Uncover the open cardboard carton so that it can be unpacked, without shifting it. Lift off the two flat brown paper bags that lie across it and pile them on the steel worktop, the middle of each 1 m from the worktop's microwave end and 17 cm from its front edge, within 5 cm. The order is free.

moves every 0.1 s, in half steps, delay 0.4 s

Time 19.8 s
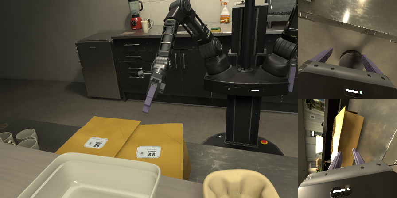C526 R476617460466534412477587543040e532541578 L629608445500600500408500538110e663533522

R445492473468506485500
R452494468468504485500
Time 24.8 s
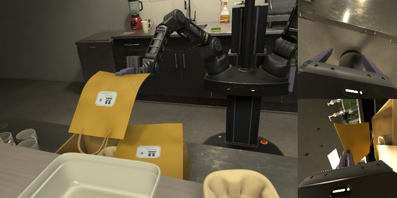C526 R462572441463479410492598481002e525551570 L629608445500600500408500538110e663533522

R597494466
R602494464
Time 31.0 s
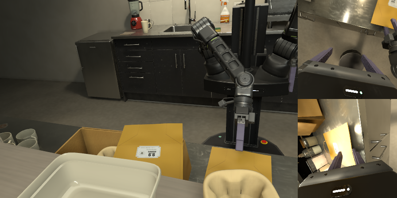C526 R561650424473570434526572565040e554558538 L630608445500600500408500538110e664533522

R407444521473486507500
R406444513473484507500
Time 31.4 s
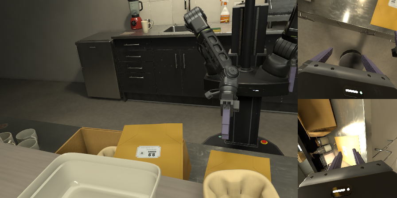C526 R548638433473556422518583553040e546548551 L630608445500600500408500538110e663533522

R399456496474484506500
R401462496474486506500
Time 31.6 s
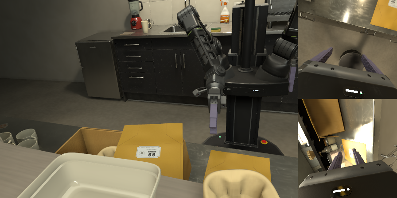C526 R538632436476547415513588545040e538547558 L629608445500600500408500538110e663533522

R401468496472490505500
R397474497471496503500
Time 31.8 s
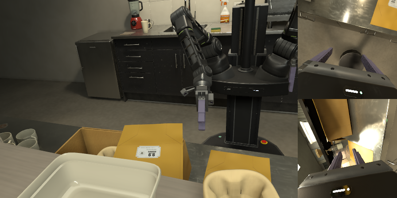C526 R528627437481539410509592537040e531548564 L629608445500600500408500538110e663533522

R404478488473500503500
R419482471476500504500
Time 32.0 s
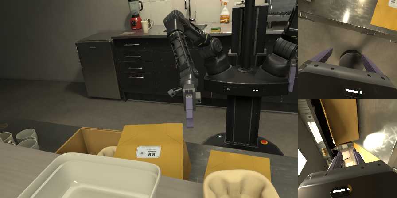C526 R517622436486530406505595529040e523553570 L629608445500600500408500538110e663533522

R439490456480500504500
R462494444487502501500
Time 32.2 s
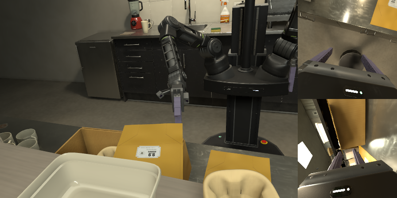C526 R504618436489518402502598518040e511566576 L629608445500600500408500538110e664533522

R483494442494502500500
R493498453
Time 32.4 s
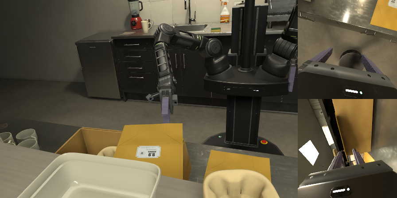C526 R496617434489511401501599511040e509570577 L629608445500600500408500538110e664533522

R497498471498500501500
R501496487
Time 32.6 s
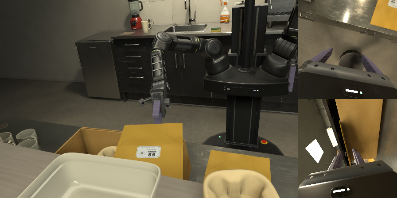C526 R488616430489504401500600504040e506580575 L629608445500600500408500538110e664533522

R501496497
hold
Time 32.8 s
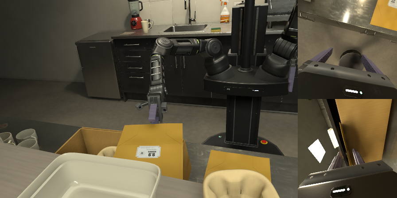C526 R485616422489501401500600501040e507587568 L629608445500600500408500538110e664533522

hold
hold
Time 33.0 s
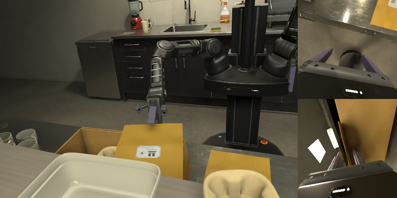C526 R485616420489501401500600501040e508588567 L629608445500600500408500538110e664533522

hold
R506498500
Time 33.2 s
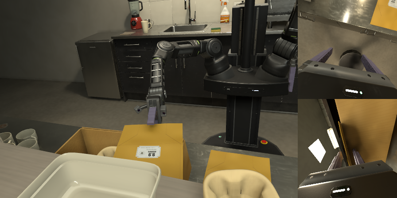C526 R485616419489500401500600500040e508588566 L629608445500600500408500538110e664533522

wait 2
R501496502
hold
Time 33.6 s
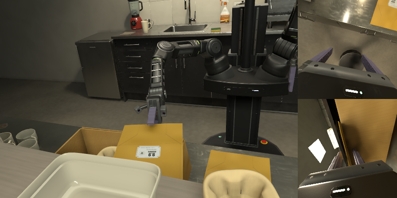C526 R485616419489500401500600500040e508588566 L629608445500600500408500538110e664533522

R503496501500500500460
hold
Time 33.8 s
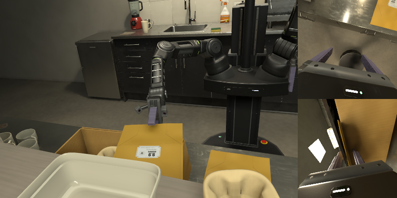C526 R486616419489500401500600500040e508588566 L629608445500600500408500538110e664533522

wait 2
R502498504
hold
R501498502
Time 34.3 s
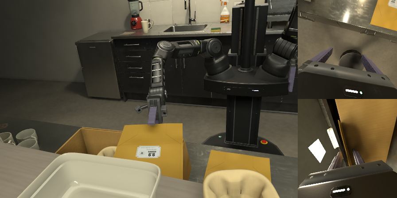C526 R486615419489500401500600501040e508588566 L629608445500600500408500538110e664533522

hold
hold
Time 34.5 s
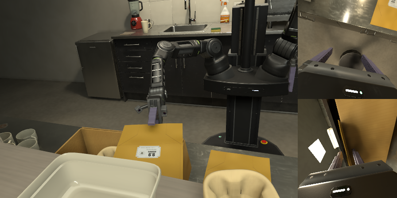C526 R486616419489501401500600501033e508588566 L629608445500600500408500538110e664533522

hold
R503492503498500501500
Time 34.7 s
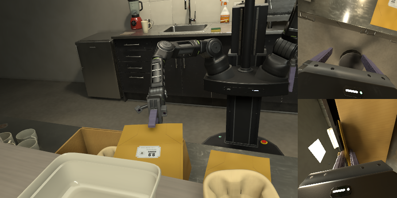C526 R486616419489501401500600501015e508588566 L629608445500600500408500538110e664533522

R501464508494500500500
R502430514487500501500
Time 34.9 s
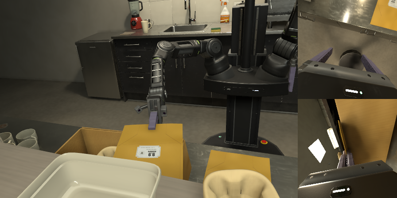C526 R486616419489501401500600501002e508588566 L629608445500600500408500538110e664533522

R504404520484500502500
R510394524484502502500
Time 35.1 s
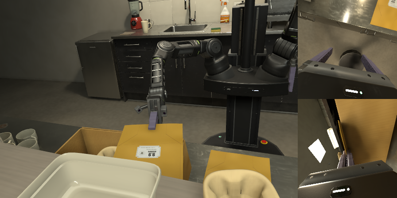C526 R486616419489500401500600500002e508588566 L629608445500600500408500538110e664533522

R522390521484504502500
R534392519484508502500
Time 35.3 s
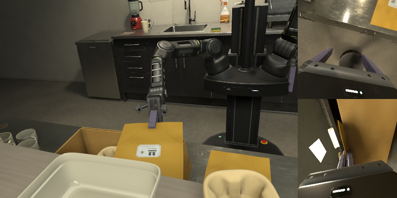C526 R485613419489498401500600498002e508587567 L629608445500600500408500538110e664533522

R538408514486508502500
R534428510490508502500
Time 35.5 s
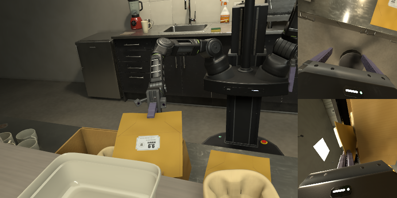C526 R486603421488493401499600493002e507583569 L629608445500600500408500538110e664533522

R522458506
hold
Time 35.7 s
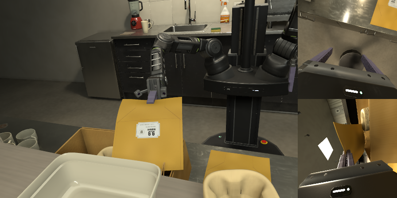C526 R488591424487487402498599487002e508577572 L629608445500600500408500538110e664533522

R501498502497500499500
hold
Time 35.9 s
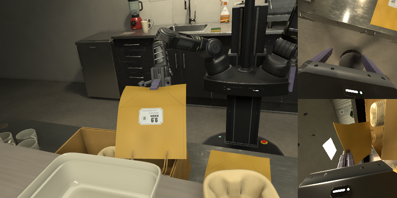C526 R492580425484482403497598482002e510570573 L629608445500600500408500538110e663533522

hold
hold
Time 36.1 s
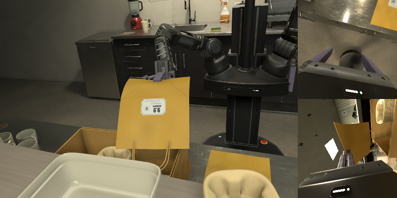C526 R494575426482480404496598480002e512567573 L629608445500600500408500538110e663533522

hold
hold
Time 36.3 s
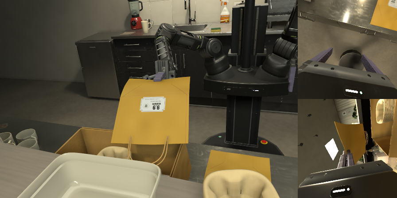C526 R494576426482479404497598479002e512567573 L629608445500600500408500538110e663533522

hold
hold
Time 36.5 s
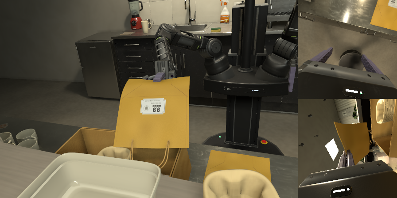C526 R494576426482479404497598479002e512567573 L629608445500600500408500538110e663533522

hold
hold
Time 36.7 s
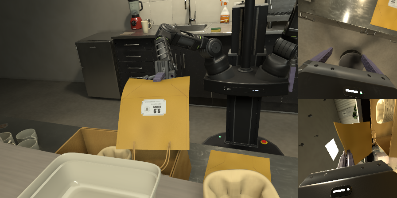C526 R494576426482479404497598479002e512567573 L629608445500600500408500538110e664533522

R532494493498504501500
R560492484498508501500
